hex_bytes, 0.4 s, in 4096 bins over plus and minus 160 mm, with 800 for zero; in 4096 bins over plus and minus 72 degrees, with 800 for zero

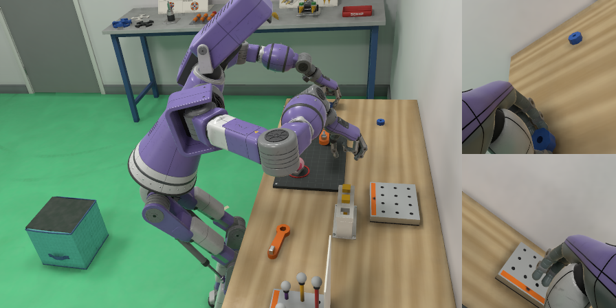R 267 799 1145, 0 100 0, 97 0 -23, 45, tips 15 17 125, 24 77 125, 6 77 126, -10 40 66. L 327 948 1760, 1 100 0, -100 1 7, 23, tips 16 -28 124, 24 -66 125, 6 -65 125, -10 -41 61. Base. Camera 970, -6 55 83, 99 12 0

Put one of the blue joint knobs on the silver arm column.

7FE7F58018008008008768008008008008008008008008008008008009D184A4E57FB8006EBEAB8008008008008008008008008008007F37E2800800800
